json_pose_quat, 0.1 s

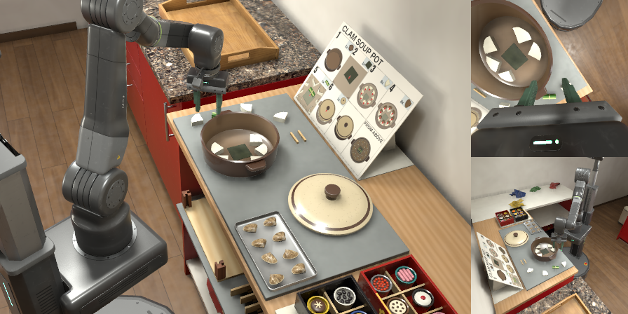R 495 84 136, 0 -1 -100, -58 81 -1, 50. Base. Camera -408 -944 1179, 52 53 -67, 72 -69 2
{"arm": {"position": [0.495, 0.084, 0.136], "rotation": [0.001, -0.306, 0.952, -0.004], "gripper": 0.050}, "base": [0.000, 0.000, 0.000]}

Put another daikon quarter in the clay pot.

{"arm": {"position": [0.513, 0.133, 0.117], "rotation": [0.003, -0.247, 0.969, 0.000]}}
